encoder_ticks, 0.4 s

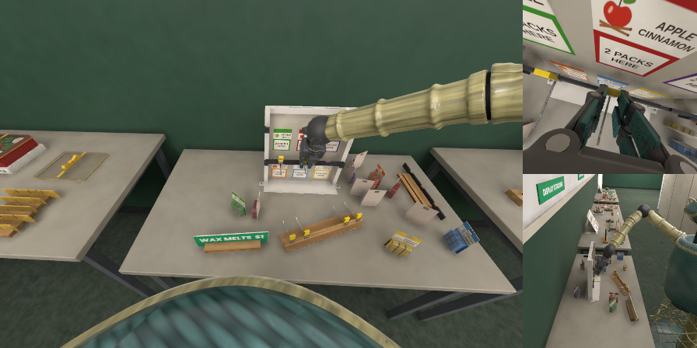R joints 120 4 55 102 -90 -43 68, 718 221 174, 37 22 -90, 51 -86 0, 20. Torso joints 567. Base. Head 33 45. Camera 118 44 698, 59 39 -71, 55 -84 0
3413,2091,2679,3208,1019,1563,2823,20,567,0,0,2048,2427,2559

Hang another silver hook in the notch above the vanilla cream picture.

3415,2097,2686,3212,1024,1553,2818,30,565,0,0,2048,2427,2558
